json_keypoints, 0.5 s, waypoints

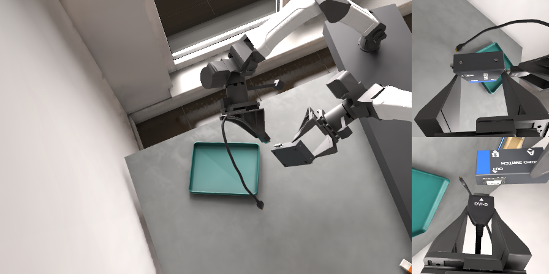R 490 -34 178, 6 88 -46, -29 46 84, 38. L 394 48 195, 85 15 -51, 47 -68 57, 64. Camera 610 503 1282, 2 -46 -89, -97 20 -13
{"right": {"points": [482.7, -139.9, 233.5, 498.4, -47.0, 153.7, 481.7, -20.5, 202.3]}, "left": {"points": [292.5, 29.7, 256.0, 413.6, 19.4, 218.7, 374.5, 76.5, 170.8]}}

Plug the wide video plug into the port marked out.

{"right": {"points": [482.9, -140.1, 233.3, 497.3, -44.9, 157.7, 483.4, -23.0, 197.9]}, "left": {"points": [292.5, 29.7, 255.9, 411.3, 22.9, 215.8, 376.8, 73.1, 173.6]}}
